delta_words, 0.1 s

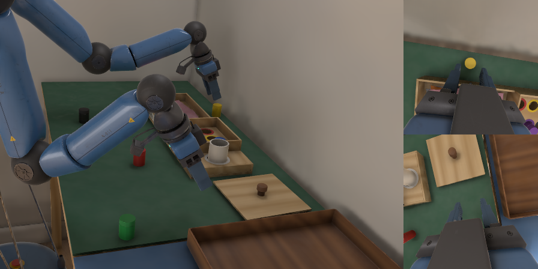R 47 474 870, 47 86 17, 34 1 -94, 45. L 92 484 1496, 38 92 13, 34 -1 -94, 46. Base. Camera 563, 4 39 92, 99 -11 0

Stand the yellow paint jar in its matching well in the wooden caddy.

L down 4 away 1 tipaway 0 B500500500
